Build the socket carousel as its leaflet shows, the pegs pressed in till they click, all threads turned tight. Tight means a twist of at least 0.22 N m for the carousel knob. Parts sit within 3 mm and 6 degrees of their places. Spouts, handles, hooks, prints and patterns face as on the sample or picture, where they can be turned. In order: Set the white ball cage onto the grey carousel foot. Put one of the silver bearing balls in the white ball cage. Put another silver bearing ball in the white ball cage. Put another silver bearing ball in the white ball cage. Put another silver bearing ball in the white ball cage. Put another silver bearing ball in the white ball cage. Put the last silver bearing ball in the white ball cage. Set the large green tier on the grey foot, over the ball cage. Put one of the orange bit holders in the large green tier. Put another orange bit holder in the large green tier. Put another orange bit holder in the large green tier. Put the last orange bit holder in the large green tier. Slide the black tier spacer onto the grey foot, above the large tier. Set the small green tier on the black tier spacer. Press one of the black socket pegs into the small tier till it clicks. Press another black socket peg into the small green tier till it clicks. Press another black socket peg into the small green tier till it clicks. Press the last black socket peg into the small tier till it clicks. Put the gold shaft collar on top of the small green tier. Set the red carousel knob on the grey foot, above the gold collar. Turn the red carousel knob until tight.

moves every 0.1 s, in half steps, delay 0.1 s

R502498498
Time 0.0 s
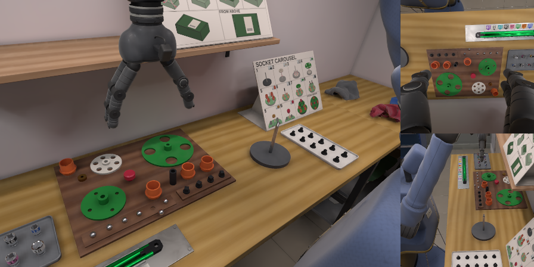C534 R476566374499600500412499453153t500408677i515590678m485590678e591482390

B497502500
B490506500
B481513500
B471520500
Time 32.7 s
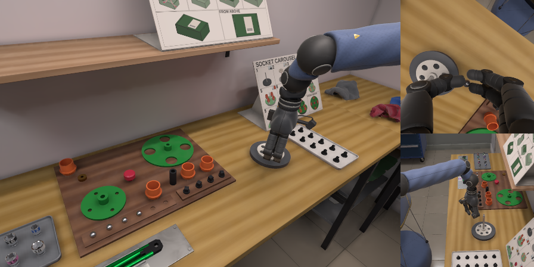C534 R572625412499600500449499414004t500485659i515508659m485514660e676514378

R546532568e524536523
R529530556e517550536
R511520533502500500500e508540529
Re504518514
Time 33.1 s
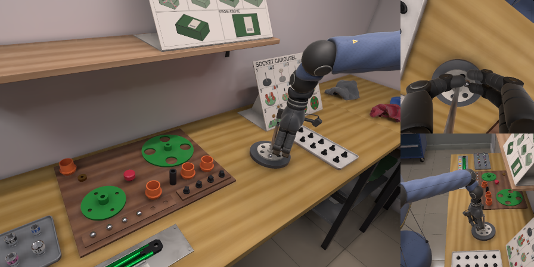C534 R581632425499600499449499414004t500485659i515508659m485514660e680522383

hold
hold
hold
hold
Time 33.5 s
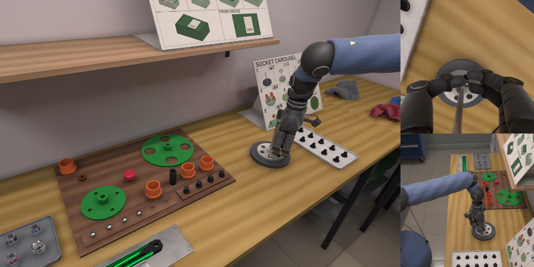C534 R581632426499600500449500414004t500485659i515508659m485514660e680522383

R500510498
R500524498
R500526498
R500518498
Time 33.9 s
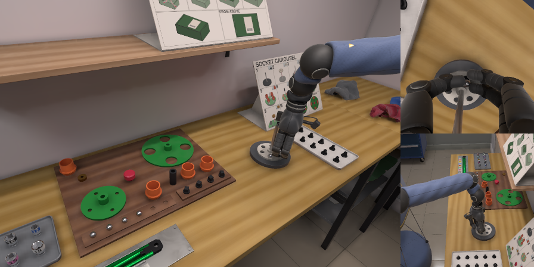C534 R581636426500600500449500414004t500485659i515508659m485514660e680524384

R497506496
hold
hold
hold
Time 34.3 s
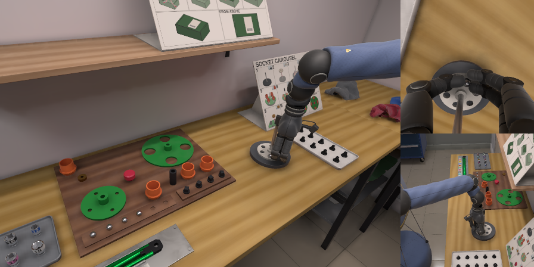C534 R581637426499600500449500414004t500485659i515508659m485514661e680525385

Rt500501499m500498499
R500496498t500501500m500499500
R500494498t500498500i500502500m500502500
R500492498t500497500i500503500m500503500
R500488498t500496500i500505500m500505500
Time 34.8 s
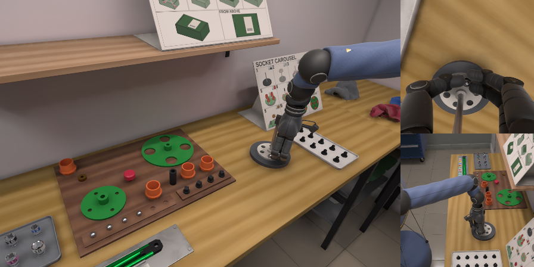C534 R581637426499600500449500414007t500483659i515509659m485515661e680524385

R499480494t500492500i500512501m500509500
R492470473t500492500i500513501
R484462448e498480484
R469458428500496498500t500498500e487474484
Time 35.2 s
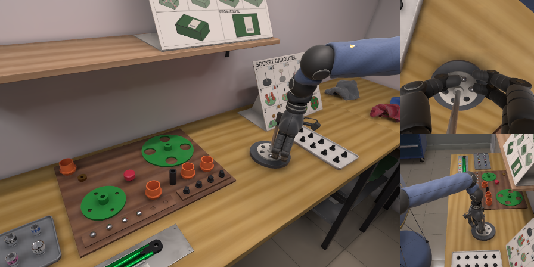C534 R579632421499600500449500414026t500475659i515522660m485524661e681522382

R456456420500492498500e476472485
R440462422498486500500e462472489
R427470428498484500500i500501500e448474493
R416478436498482500500e433478500
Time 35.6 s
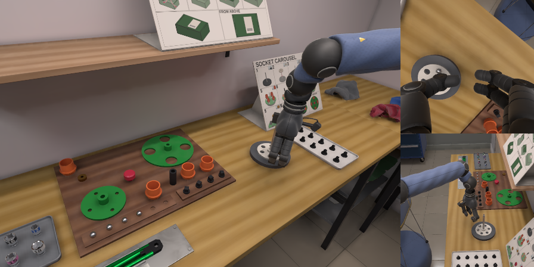C534 R567624405500600500457500410027t500474659i515524660m485524661e672515379

R409484443500480500500e424482503
R406490449500480500500e418486504
R402496456498480500500e414490505
R399496456498480502500e411492501
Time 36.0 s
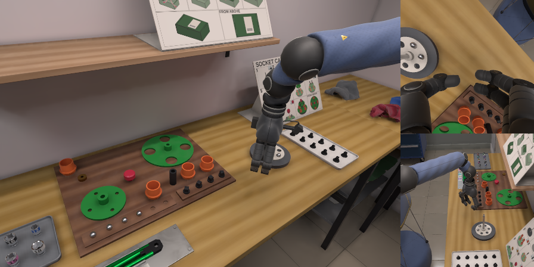C534 R547622394500600500471500404028t500474659i515524660m485524661e654510379

R399498458498478502500e411494499
R401496456500478502500
R401496458500478502500
R403496458500478502500
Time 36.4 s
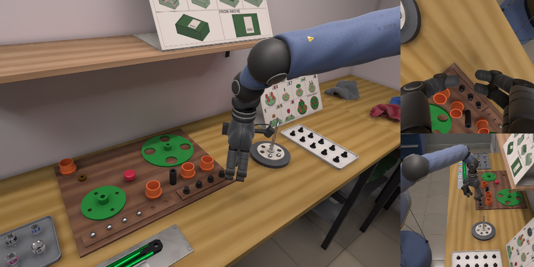C534 R526622386500600500486500401028t500474659i515524660m485524661e634508377

R401498458500478502500e407498483
R401496458500480502500e406498478
R399496456500480502500e403502476
R401498458500480502500e407506475
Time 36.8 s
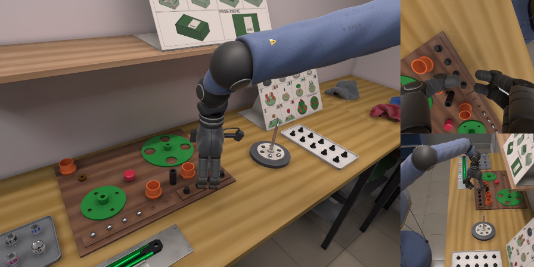C534 R505622377500600500502500400028t500474659i515524660m485524661e613507372

R401500458500480502500e407508473
R401504456500480502500e405512472
R403510458500482502500e407516469
R405518457500486502500e407522471
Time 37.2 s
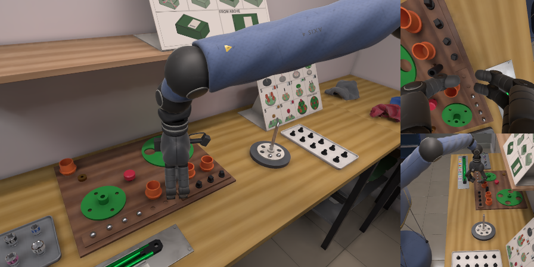C534 R484623369500600500516499401028t500474659i515524660m485524661e593509365

R409528457500490502500e409530475
R428536464
R448540473500498502500
R474524486
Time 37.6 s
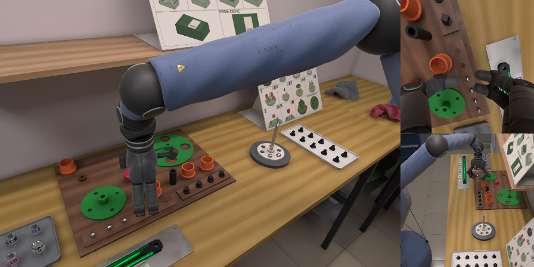C534 R468630362500600499521499402028t500474659i515524660m485524661e577515361

hold
hold
R502496498
R502502498t500505499i500496500m500495499
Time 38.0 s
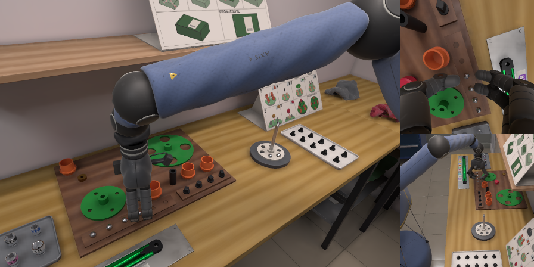C534 R467631361500600500521500402028t500474659i515524660m485524661e576515361

R502520500i500495500m500494499
R502538500t500505500
R502538500i500495500m500495500
R502526498t500502500i500495500m500495500
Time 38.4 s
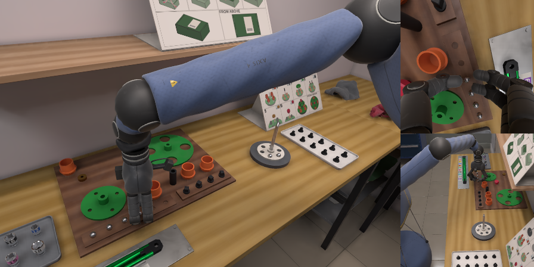C534 R467638361500600499521500402017t500480659i515519660m485518660e575519364

R502512498t500503500i500495500m500495500
Rt500504500i500495500m500495500
R500500498t500504500i500495500m500495500
Rt500504500i500495500m500501500
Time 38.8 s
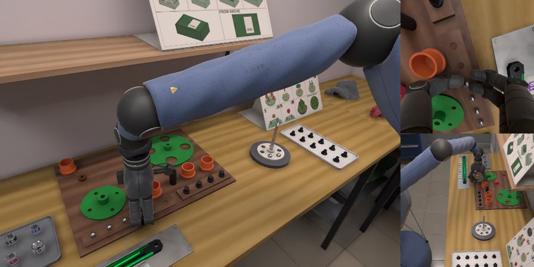C534 R467640361499600499521500402008t500483659i515513660m485514661e575520365

Rt500504500i500495500m500501500
Rt500499499i500495500
Rt500500499i500500499m500497499
Rt500502498i500500499m500495498
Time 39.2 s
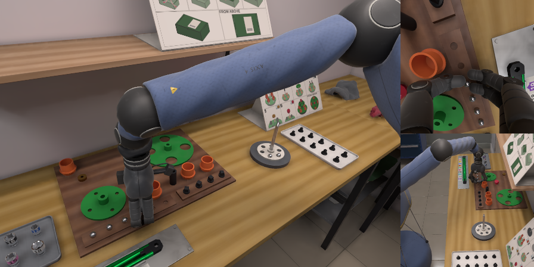C534 R467640361499600499521500402005t500484658i515508660m485515660e575520365

Rm500496499
Rt500502499m500497499
hold
hold
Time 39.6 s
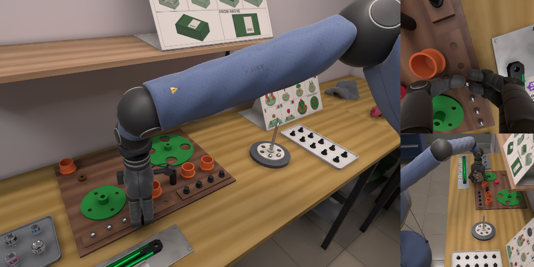C534 R467640361499600499521500402005t500485659i515509659m485514660e575520365

R500490498
R500480498
R504456501
R511438508500502500500e517468481
